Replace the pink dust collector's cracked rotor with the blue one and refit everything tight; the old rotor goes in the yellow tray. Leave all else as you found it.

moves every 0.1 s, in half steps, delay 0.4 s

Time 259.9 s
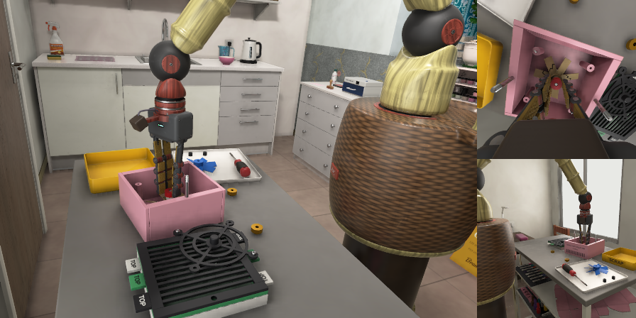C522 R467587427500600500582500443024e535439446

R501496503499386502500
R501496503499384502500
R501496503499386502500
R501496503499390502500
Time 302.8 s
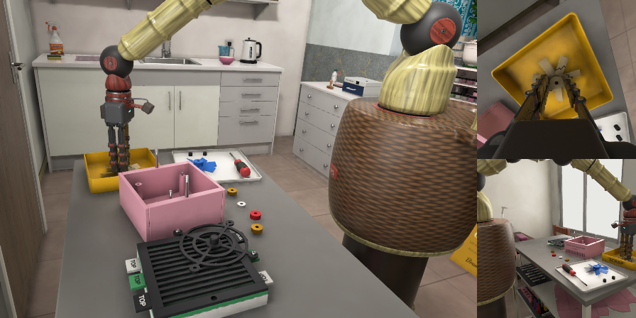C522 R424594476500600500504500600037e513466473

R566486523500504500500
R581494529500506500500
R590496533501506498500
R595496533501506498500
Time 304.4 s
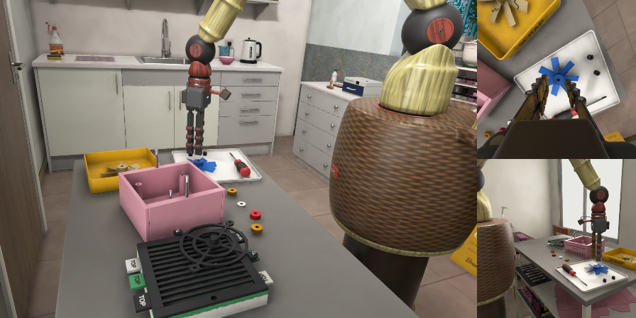C522 R475586495499600499519501598037e537433483

hold
R501498498
R499500497
hold
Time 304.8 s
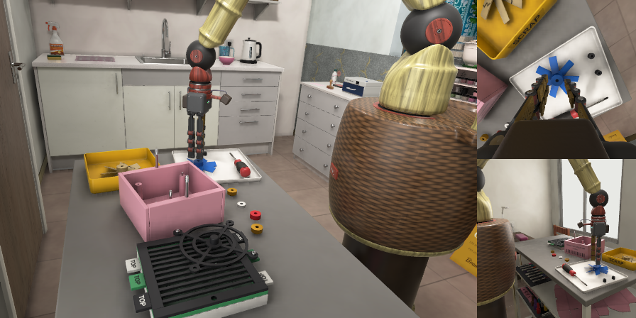C522 R475589496500600500519500598037e537434484

R501498498
hold
hold
hold
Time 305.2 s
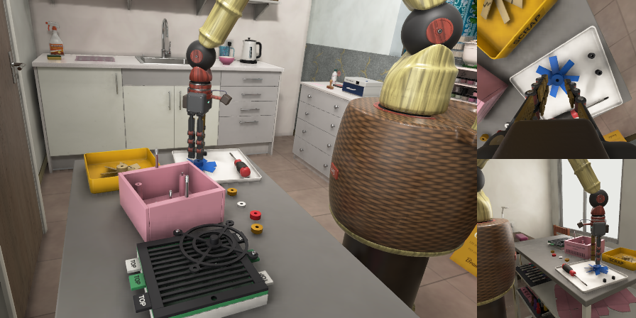C522 R475589495500600500519500598037e536435484

R504508502
R506520502
R506526502
R504522502
R502512501
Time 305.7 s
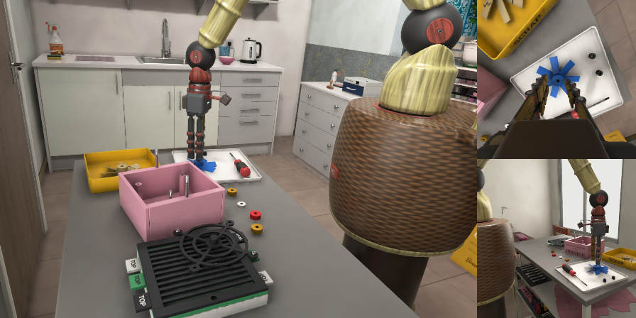C522 R475589495500600500519500598037e536435484

hold
hold
R503496499500500500489
hold
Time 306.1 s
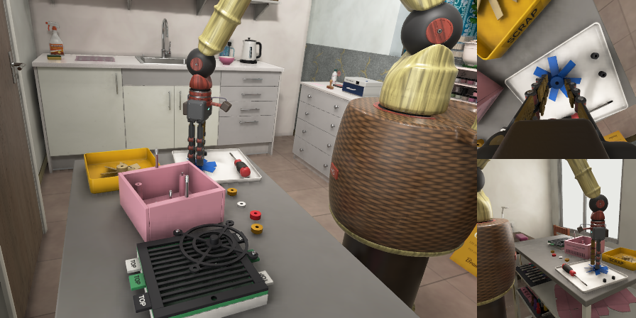C522 R476595496500600500519500598037e534439484

hold
hold
hold
hold
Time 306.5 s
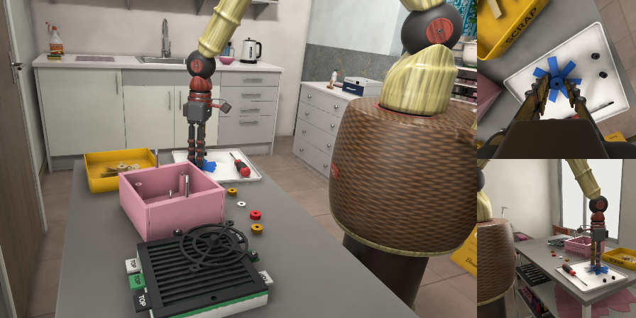C522 R476595496500600500519500598037e534439484

hold
hold
R502496501502500501496
hold
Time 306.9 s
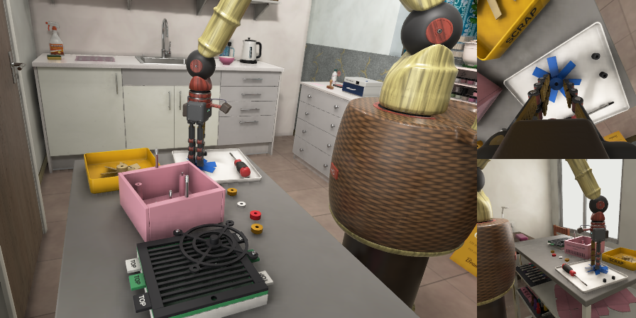C522 R475595496500600500519500598029e534439484

R503496499
hold
hold
hold
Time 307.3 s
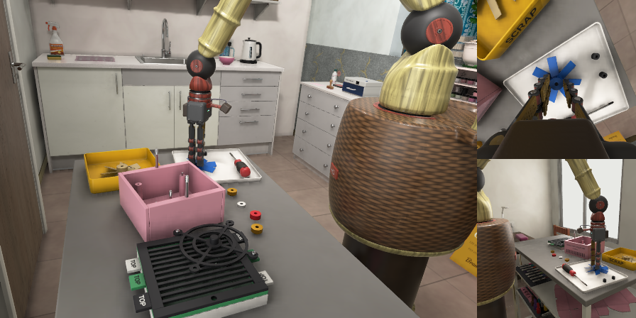C522 R475595496500600500519500598029e534439484

hold
hold
R502496501
R504494502
hold
R502496501
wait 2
